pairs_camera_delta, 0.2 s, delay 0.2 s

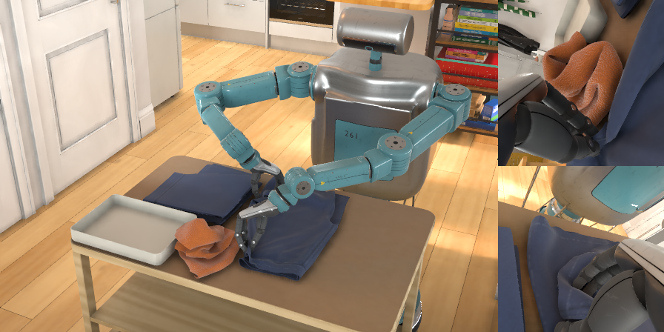R 55 85 1965, 0 88 47, 94 -16 29, 43, tips 15 18 124, 21 76 125, 4 76 125. L -4 214 1704, -18 98 7, 98 18 -7, 0, tips 15 -37 126, 23 -51 126, 5 -50 127. Base. Camera 1829, 0 -88 -47

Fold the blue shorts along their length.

R: position x=+0 y=+0 z=+0 rotation rx=+0.0 ry=+0.0 rz=+0.1 grip=-10 thumb thumb_x=+0 thumb_y=+6 thumb_z=+0 index index_x=+0 index_y=-5 index_z=+0 middle middle_x=+0 middle_y=-5 middle_z=+0 | L: position x=+0 y=+0 z=+0 thumb thumb_x=+1 thumb_y=-20 thumb_z=-7 index index_x=-3 index_y=+12 index_z=-5 middle middle_x=+0 middle_y=+8 middle_z=-4 | base forward=+0 left=+0 turn_left=+0.0
